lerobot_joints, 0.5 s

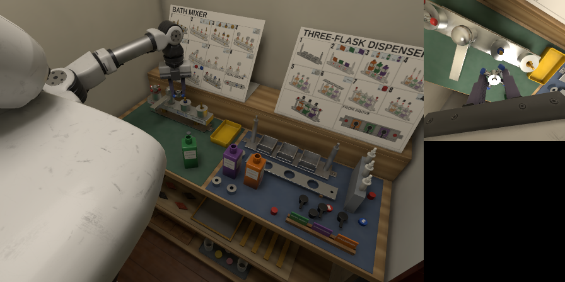R joints -59 105 83 87 74 98 120, 772 132 168, -1 -1 -100, 51 -86 1, 30. Torso joints 605. Camera 97 -315 676, 66 30 -69, 40 -91 -1
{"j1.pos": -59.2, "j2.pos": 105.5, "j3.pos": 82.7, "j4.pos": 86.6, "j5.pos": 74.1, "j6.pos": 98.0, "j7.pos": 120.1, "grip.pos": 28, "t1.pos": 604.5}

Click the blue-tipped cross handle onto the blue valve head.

{"j1.pos": -53.7, "j2.pos": 104.3, "j3.pos": 86.1, "j4.pos": 79.7, "j5.pos": 76.6, "j6.pos": 96.0, "j7.pos": 115.2, "grip.pos": 19, "t1.pos": 604.6}
